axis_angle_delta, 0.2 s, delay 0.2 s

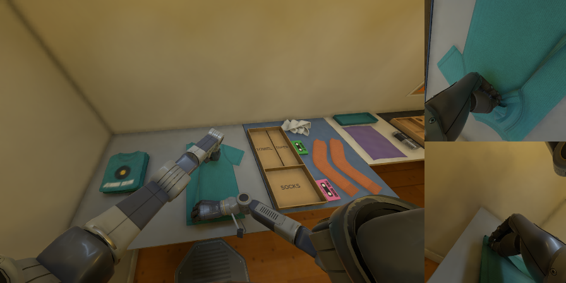R 268 43 30, 0 63 -78, 0 78 63, 0, tips 14 39 124, 22 50 125, 3 50 126, -13 47 122, -27 48 109. L 594 -39 33, 44 56 -70, 22 69 69, 0, tips 14 -44 124, 21 -50 126, 1 -50 126, -13 -47 122, -27 -48 109. Base. Camera 111 -12 740, 65 -9 -76, -14 -99 0

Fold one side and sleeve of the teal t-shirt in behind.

right position: -0.1 0.1 0.0; thumb: 0.6 3.2 -1.6; index: -0.3 -1.8 -0.9; middle: 0.1 -1.0 -0.5; ring: 0.0 0.0 0.0; little: 0.0 0.0 0.0
left position: -0.1 0.1 0.0; thumb: 0.5 -2.9 -1.5; index: -0.2 1.9 -0.9; middle: 0.3 1.1 -0.6; little: 0.0 0.0 0.0
